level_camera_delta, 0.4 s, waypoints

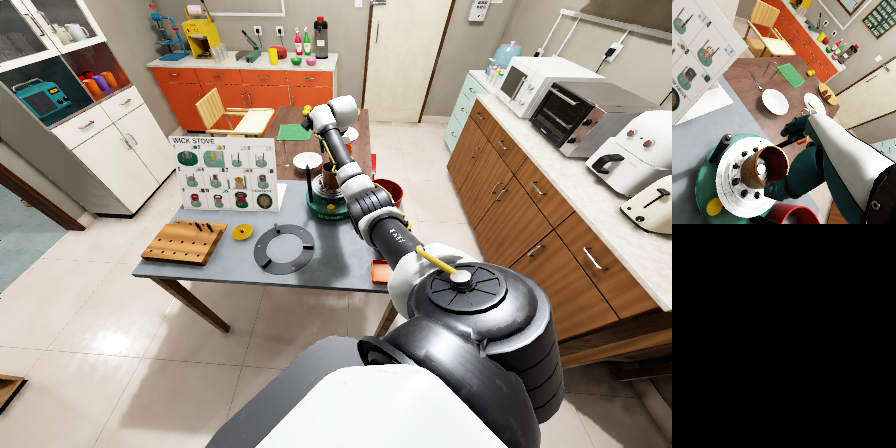R -27 461 730, 1 100 0, -32 0 95, 76, tips 15 1 125, 24 91 125, 6 92 125, -10 40 66, -21 39 59. Base. Head -41 49. Camera 713, 0 76 65, 100 0 0

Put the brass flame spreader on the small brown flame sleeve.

R427502468500477500466t500517500i500480500m500481500r500500500l501500500 B500500500
